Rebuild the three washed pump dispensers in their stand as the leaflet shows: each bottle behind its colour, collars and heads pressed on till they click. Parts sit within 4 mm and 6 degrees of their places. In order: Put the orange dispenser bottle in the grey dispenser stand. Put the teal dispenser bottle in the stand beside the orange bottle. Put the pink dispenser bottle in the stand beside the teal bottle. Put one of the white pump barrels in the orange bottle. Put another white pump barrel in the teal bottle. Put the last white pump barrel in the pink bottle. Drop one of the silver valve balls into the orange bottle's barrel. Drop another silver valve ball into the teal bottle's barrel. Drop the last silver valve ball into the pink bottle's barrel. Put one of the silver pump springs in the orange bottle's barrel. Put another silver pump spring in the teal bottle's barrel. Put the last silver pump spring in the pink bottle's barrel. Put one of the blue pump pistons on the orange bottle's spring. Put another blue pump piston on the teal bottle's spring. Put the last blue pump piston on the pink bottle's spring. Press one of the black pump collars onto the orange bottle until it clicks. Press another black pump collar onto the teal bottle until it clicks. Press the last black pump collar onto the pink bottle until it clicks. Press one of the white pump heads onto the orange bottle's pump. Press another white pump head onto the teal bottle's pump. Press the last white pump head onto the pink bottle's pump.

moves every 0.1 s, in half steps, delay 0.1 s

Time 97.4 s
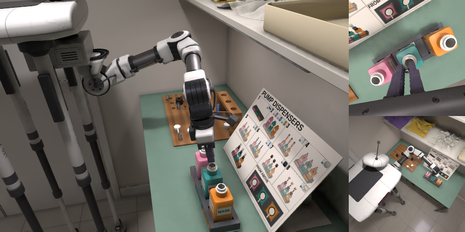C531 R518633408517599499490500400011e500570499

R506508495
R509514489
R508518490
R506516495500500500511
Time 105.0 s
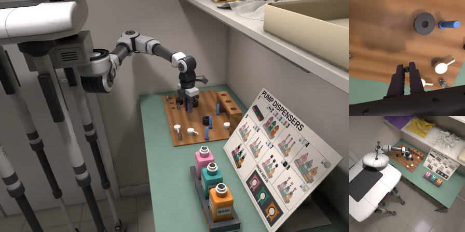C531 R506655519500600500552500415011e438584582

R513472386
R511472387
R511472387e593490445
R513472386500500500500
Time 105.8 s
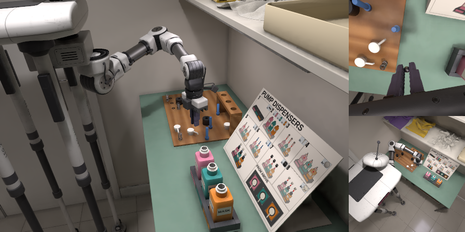C531 R510644473500600501552501415011e475577559

R511472387
R511472387
R511472387
R513474392e547496403
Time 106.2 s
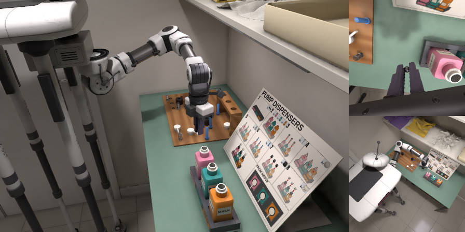C531 R513637447500600500552500415011e492572535

R511476401
R509484427
R505490455
R502496482
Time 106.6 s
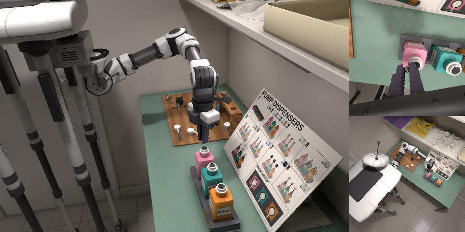C531 R514634432500600500552500415011e497572522

R502498493
hold
R500500500
R500500500
R500508492
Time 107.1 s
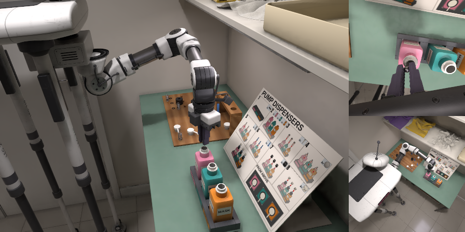C531 R514633430500600500552500415011e498572520

R501516483
R501520486
R502518493500500500511
hold
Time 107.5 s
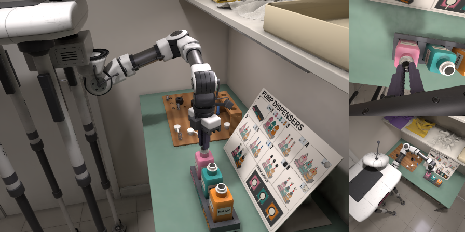C531 R514636428500600500552500415011e499573517

R499504499
hold
hold
hold
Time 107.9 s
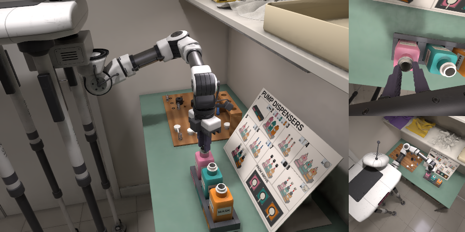C531 R514637427500600500552500415022e499574517

hold
R498480504
R494464511
R484470533
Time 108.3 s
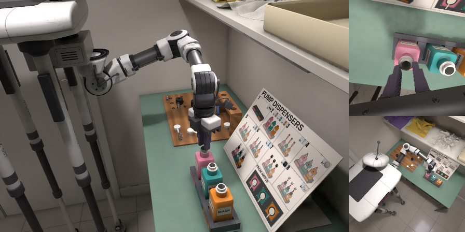C531 R514635428500600500552500415022e499573517

R476492560500500500510
R470516583
R467532595
R465540599
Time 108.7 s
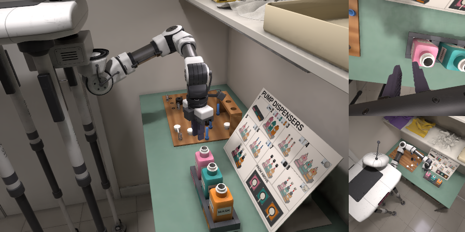C531 R509635441500600500552500415022e494571528

R467542600e453524594
R467542600
R468542599
R467540597
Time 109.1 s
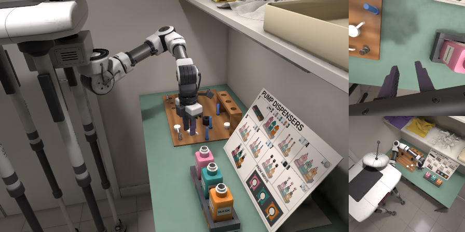C531 R502644464500600500552500415032e481576552

R465540599
R467542597
R470544592
R475544568
